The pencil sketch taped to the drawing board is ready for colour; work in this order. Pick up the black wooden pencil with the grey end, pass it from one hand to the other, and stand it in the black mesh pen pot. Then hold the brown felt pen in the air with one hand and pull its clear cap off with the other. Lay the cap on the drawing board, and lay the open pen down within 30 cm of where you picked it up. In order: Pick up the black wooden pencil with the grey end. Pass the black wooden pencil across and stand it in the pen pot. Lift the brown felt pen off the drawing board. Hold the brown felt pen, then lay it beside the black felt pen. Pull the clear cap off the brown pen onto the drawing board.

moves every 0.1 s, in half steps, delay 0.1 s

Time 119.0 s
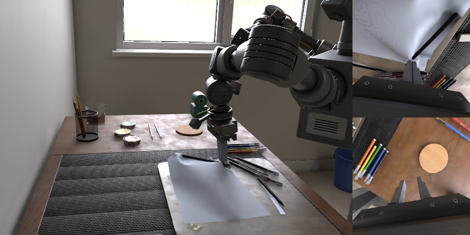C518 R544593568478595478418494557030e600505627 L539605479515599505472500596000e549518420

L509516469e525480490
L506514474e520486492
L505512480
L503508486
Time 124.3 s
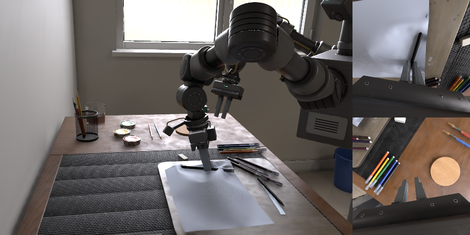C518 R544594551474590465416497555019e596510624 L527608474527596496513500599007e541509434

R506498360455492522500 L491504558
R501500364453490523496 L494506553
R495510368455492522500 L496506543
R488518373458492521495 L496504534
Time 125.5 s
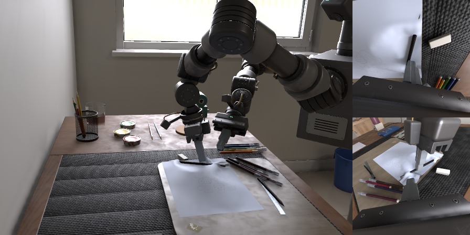C518 R538602500460550423412500547000e583548611 L524609490527596496513500599000e532506448

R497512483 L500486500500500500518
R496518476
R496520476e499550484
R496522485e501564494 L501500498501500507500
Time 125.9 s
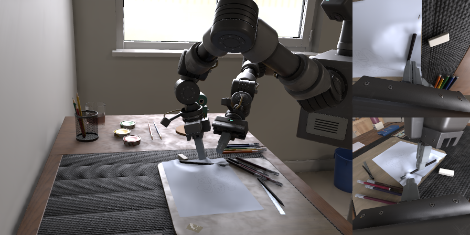C518 R537605497460550423411500546000e583550608 L524607489527596496513500599008e533505448

R500524491e503554499 L502502496501498516500
R502520496e503536499 L501502494503498526500
R502514496 L501500494504498531500
R499510502 L499500493504498529500
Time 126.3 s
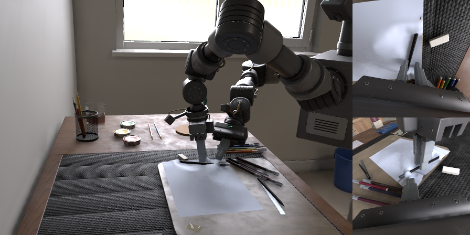C518 R537610495460550423411500546000e583561607 L524608488512599499512500599018e537506441

R499508502 L501504494502498523500
L500512496502500514500
L501518498501500507500
L501518498
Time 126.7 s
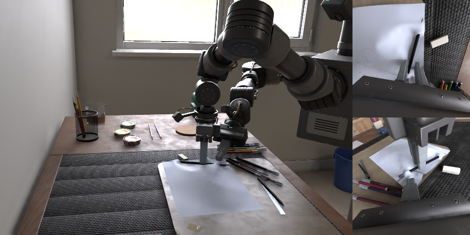C518 R537610495460549423411500547000e584562607 L524609487500600500511500599018e539507437

L500514500
hold
hold
hold
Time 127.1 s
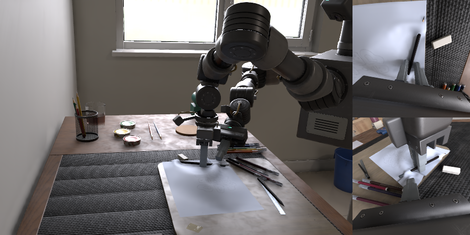C518 R537610495460549423411500547000e584562607 L525612487500600500511500599018e538509438

L500500500500500500491
L500500500500500500491
L498502499500500500491
L497502501500500500495
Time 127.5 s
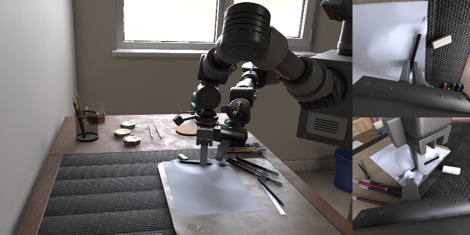C518 R537610495460549423411500547000e584562607 L525612487500600500511500599009e538509438

hold
hold
L500500500
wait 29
L497498501
L496494500
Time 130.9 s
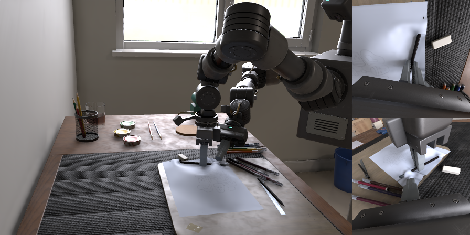C518 R537610495460549423411500547000e584562607 L524612487500600500511500599007e538509438

L490488502
L484486501
L474490503
L465498503
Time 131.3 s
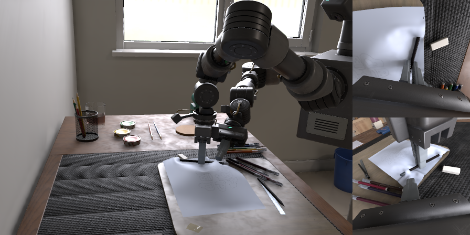C518 R537610495460549423411500547000e584562607 L523610488500600500511500599007e538507438

L462504504
L465506503
L471506504
L479504503
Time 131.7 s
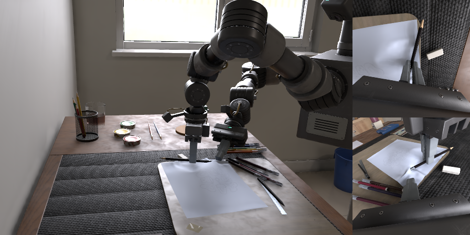C518 R537610495460549423411500547000e584562607 L515610488500600500511500599007e536507441

L486502502
L490500502
hold
L497500501
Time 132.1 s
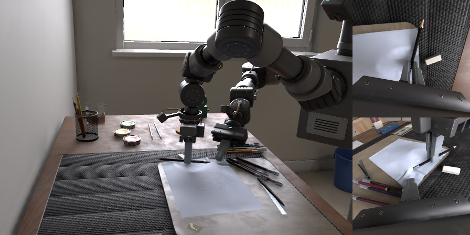C518 R537610495459549423412500547000e584562607 L512610489500600500511500599007e535507442

hold
hold
L500490500
L500478500
L496464503
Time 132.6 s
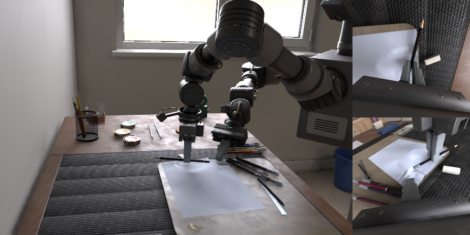C518 R537610495460549423411500547000e584562607 L512609489500600500511500599007e535507442

L491456504
L490462506
L493474505
L496488503
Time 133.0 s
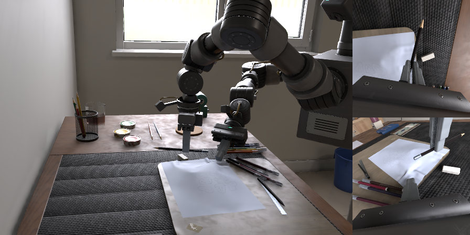C518 R537610495459549423412500547000e584562607 L511601490500600500511500599007e538503442

hold
hold
hold
R503494508
R506476519
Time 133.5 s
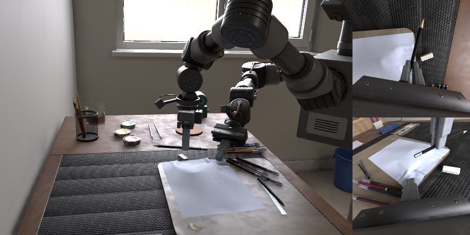C518 R537610495460549423411500547000e584562607 L510600490500600500511500599007e539502443

R512450538505506494500
R518438558511512487500 L501500503
R523446588519520480500 L504500515500498500500
R522468612526528475510 L504502531500492500500
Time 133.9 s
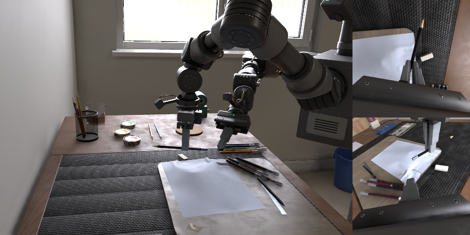C518 R541599507458558430416503554000e584549616 L510600491500600500511500599007e538501444

R520490629528532471509 L507502557500482500500
R519506632529534474518e521420539 L509498581500474500500
R519514632527536478500 L512494602500466500500
R519516628525534481519 L513492612500460500500e466490590
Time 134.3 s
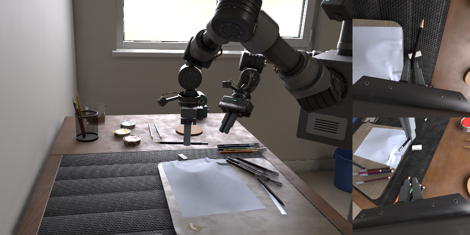C518 R544599529456575450429506570012e587536623 L512600503500600499497501600007e535499453

R517514614521528486500 L514492615502456501500e460512580
R513510594516522490503 L512494609503454499500e460526572
R510504565510514494500 L511502599503456499500e467522575
R508500542506508496500 L511512590502462501500e478514580
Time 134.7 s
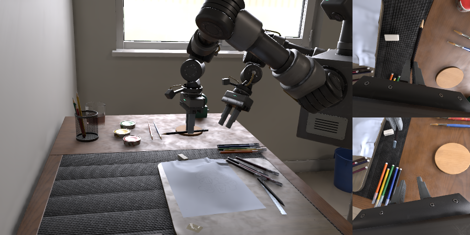C518 R548601551455584468444502583030e592528630 L515599526500600500466500594007e527500471

R504498522504504497500 L511526577500470500500
L506538559500478500500
L504548538
L501550516502496501500e478538522
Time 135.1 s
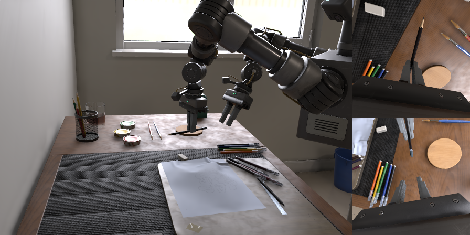C518 R549600555456585470446501584030e593526633 L517605541500600499448501586007e523503486

L500546504
L500538500
L500526500
L502516501
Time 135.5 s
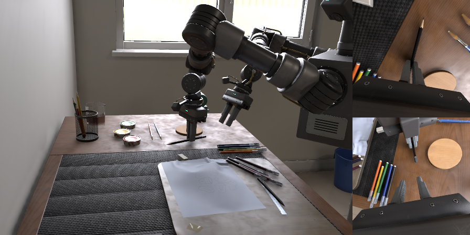C518 R548601555456585471446501584030e593526633 L517614542500600500448500585007e519509490

hold
L500504500
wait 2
L500504500501500498523
hold
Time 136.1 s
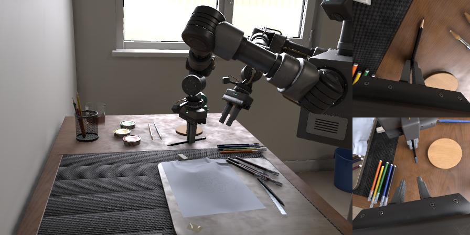C518 R549601555456585471446501584030e593526633 L517615542499600500448500585007e519510491

hold
hold
hold
hold
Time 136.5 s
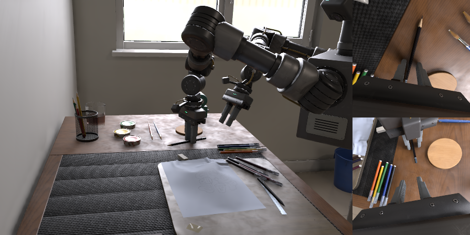C518 R548601555456585470446501584030e593526633 L516615543500600500448500585030e519511491

L503496495
L503480495
R500500500 L501452498
L501422498e524456479
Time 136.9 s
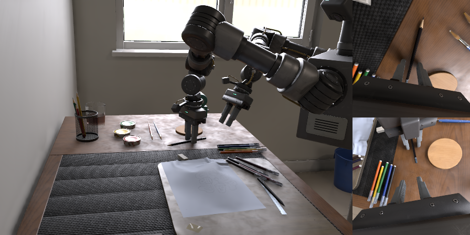C518 R548601555456585471446501584030e593526633 L517612542500600500448500585030e520508489

L503402481e531448460
L505398453e533456429
R495498497 L509408424e531474403
R485496495 L511426398e534488387
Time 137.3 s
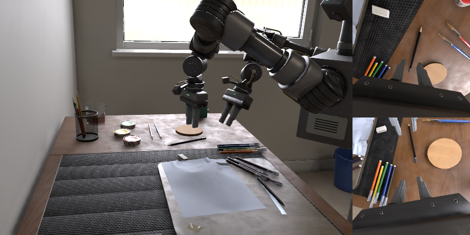C518 R548601555456585470446501584030e593526633 L517595538500600500448500585030e525500481

R468490493 L512446383498500499503e544490381
R449484490502502501500 L513464377e554492384
R440484490503504499500 L514476373498498499507e567486388
R441492488503504499500 L514486369e574490392
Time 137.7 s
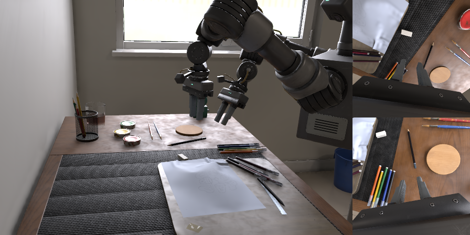C518 R542599554456585471446501584030e592525630 L519583516500600501447499585031e534498457

R454504488 L514498369498498499505e579494401
R473514491 L514506369e583498410
R488514496 L514516373497500501504e581504418
L514528375e577510427
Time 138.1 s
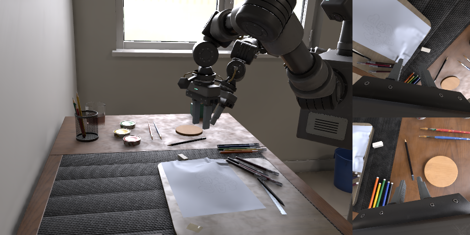C518 R533599551456586473448500585030e590526624 L522582489500600501446500584042e550497435

L514544377497500501504e567520433
L513560386498498499500e552538437
L510570409
L506574438
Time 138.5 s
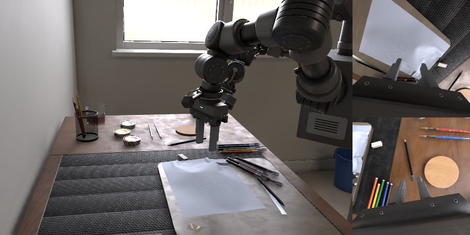C518 R532600551456585473448500585030e590527624 L524590465500600501446499584050e563502420

L504564466
L503548486
L503528495
L501512498
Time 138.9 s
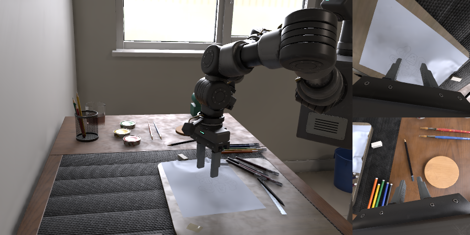C518 R532600551456585473448500585030e590527624 L525603456500600500446500584050e563511414

hold
hold
R493512496 L500510500
R487526491 L500518500
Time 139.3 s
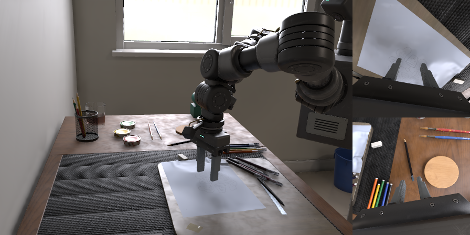C518 R532601551456585473448500585030e589528624 L525605456500600500446500584050e562512414

R479542487 L500526500
R474550485 L500526500
R476548486 L502522501
R480538486 L500516500
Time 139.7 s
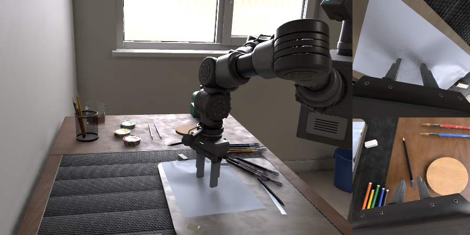C518 R527609549456585473448500585030e587533621 L525610456500600500446500584050e561515414

R486526493 L500512500
R494516495 L500508500
R496508498
hold
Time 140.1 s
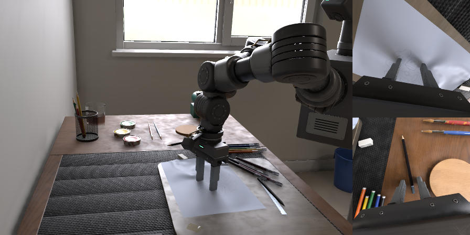C518 R525614547456585473448500585030e586537617 L525612456500600500446500584050e560516413

hold
R500502500500500500470
hold
hold
hold
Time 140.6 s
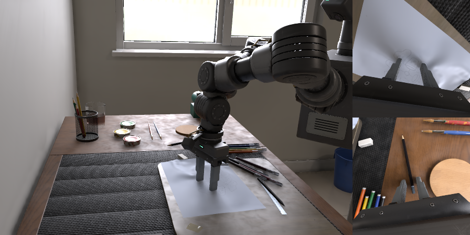C518 R525614547456585473448500585019e586538617 L525612456500600500446500584050e560516413

R498502499
hold
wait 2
R500488500 L502502496
R498472499 L504502491
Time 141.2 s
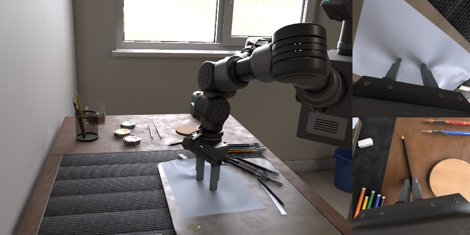C518 R525614547456585473448500585007e586538617 L525612456500600500446500584050e560517413

R493446496500496504500 L507502481
R485428490499490511500 L509502473
R468422479499478524500 L511502465
R449424468499468538500 L512502459
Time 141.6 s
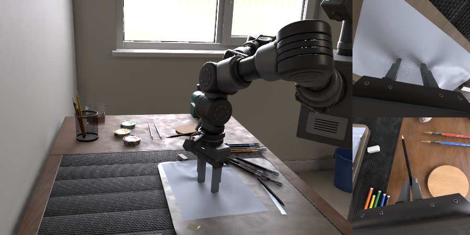C518 R523602546453583471444497583007e587530618 L526612452500600500446500584050e564514412

R440432463500464545500 L513502457
R440442463500466545500 L513502462
R446450469500474540500 L510502467
R455458473502480532500 L509502473
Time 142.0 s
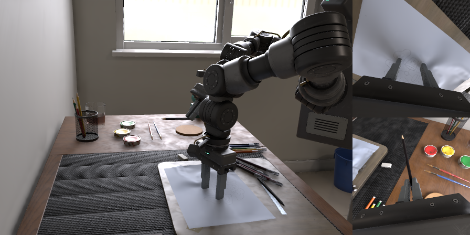C518 R512590540440569459430480569007e588529618 L528612445500600500446500584050e569511411

R468468479501488521500 L505502480
R480478486500492513500 L504502488
R489488495
hold
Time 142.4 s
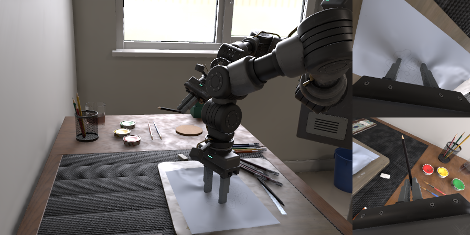C518 R505583535434559453428468561007e587529617 L529612441500600500446500584050e572510410

hold
R501500498
hold
hold
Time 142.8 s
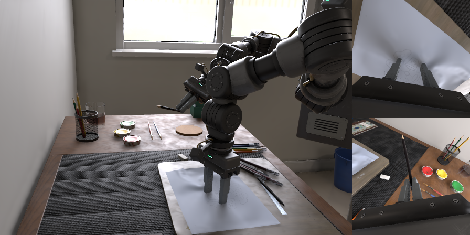C518 R505583535434558453428467561007e587529617 L529612441500600500446500584050e572510410

L500488500
L500468500
L498438504504500502500
L496414512508500506497
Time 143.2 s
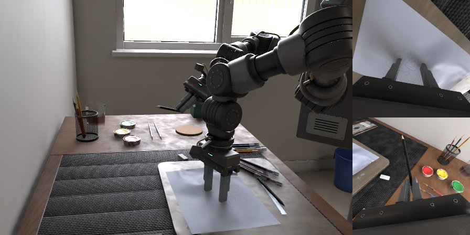C518 R504583535434559453428467561007e587529617 L529609440500600500446500584050e573508411

L488398528515500510500
L478392547521500513495
L467396566526498515500
L459404578529498517500
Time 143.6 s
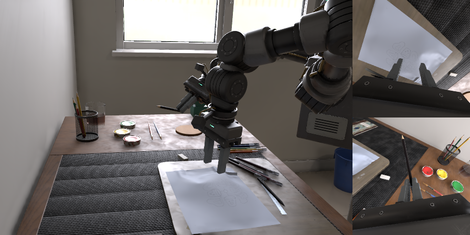C518 R505583535434558453428467561007e587529617 L526587447492599511446486583045e586499412

L454412587532500516500
L452422595532500516496
L448432604531500518500
L445440609531500518497
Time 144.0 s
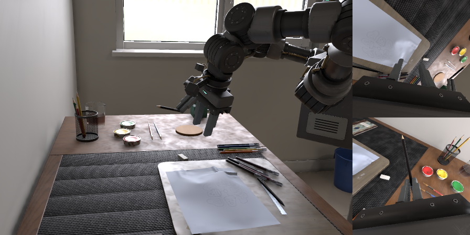C518 R505583535434558453428467561007e587529617 L518571463483594530448466578041e586500412

L442454612533500519500
L439466613533498519500
L440486611531498518500
L442502607528500516500
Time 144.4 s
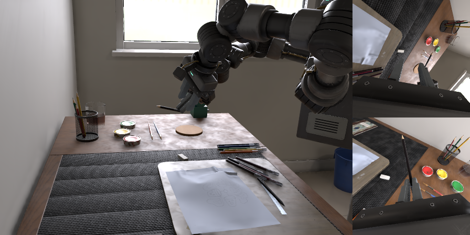C518 R505583535434558453428467561007e587529617 L507561485471582549453443568038e576507411

L452520588522500513500
L461530568517500511497
L475532546
L487526527505498503500
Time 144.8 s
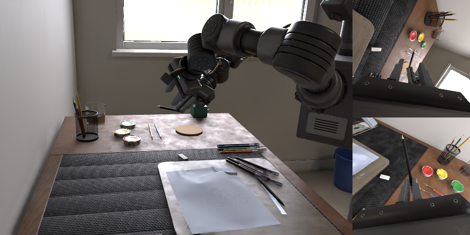C518 R505583535434559453428467561007e587529617 L497564504465571561459430558038e562517412

L494514513
hold
hold
hold
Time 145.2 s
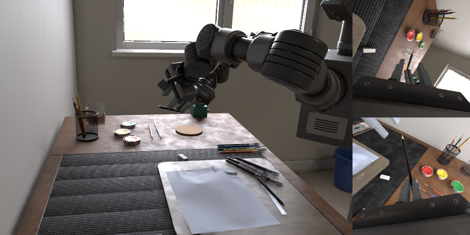C518 R505583535434558453428467561007e587529617 L495567507463569562459428556035e558520413

hold
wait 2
L496508509
L489518517
L484530528
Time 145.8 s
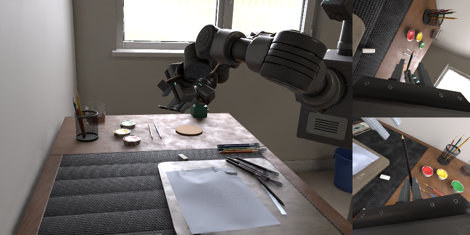C518 R505583535434558453428467561007e587529617 L494568508463569562459428556035e557520414

L479534532501502498500
L482532531
L486526524
L489516517
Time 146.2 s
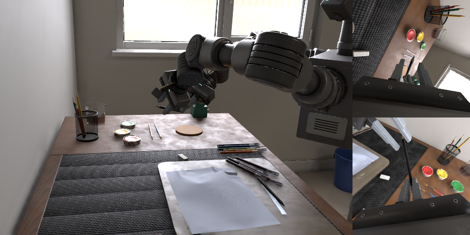C518 R505583535434559453428467561007e587529617 L491575514465569563459428556035e550521418

L495510511
L497504505
hold
hold
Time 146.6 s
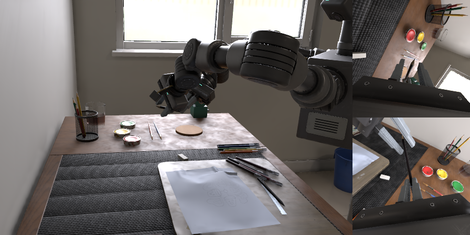C518 R505583535434558453428467561007e587529617 L489577516464569563459428556035e548520420

L502500501500500500465
hold
hold
hold
hold
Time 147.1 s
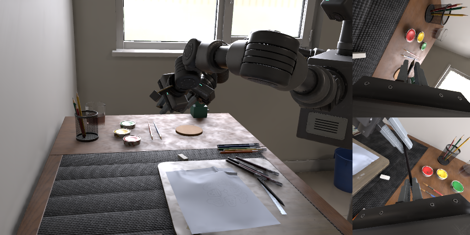C518 R505583535434558453428467561007e587529617 L489577516464569563459428556010e548520420

hold
hold
hold
R500500500500500500523
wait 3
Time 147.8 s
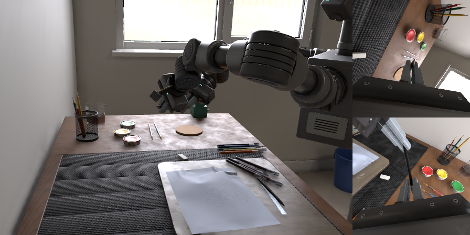C518 R505583535434559453428467561017e587529617 L489577516464569563459428556007e548520420

hold
hold
R506494505
R516484513
R531468527498500499500
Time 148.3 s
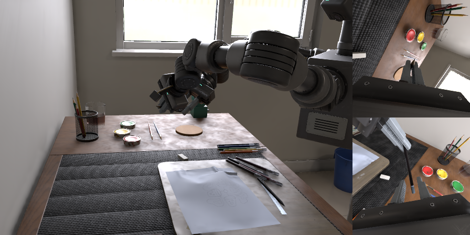C518 R505582535434559453428467561030e588528618 L489577516464569563459428556007e548520420

R546450541497500496500
R552436553489504486500e536448563 L501490498
R546428555473508469500 L504476493
R537428552461512453503 L498450490497504505500
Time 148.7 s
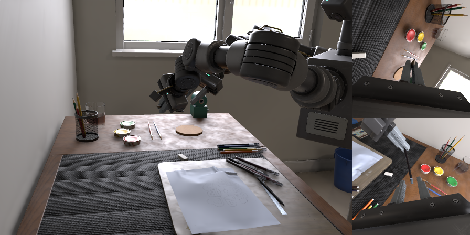C518 R513573543435559452427472563030e592522627 L489576516464569563459428556007e548520420

R528434552458514445500 L487424491492510516500
R522438549460516442500 L466408501488518528500
R521440547461516440500 L444404514483524538500
R520442541462516438500 L424410527479526546500
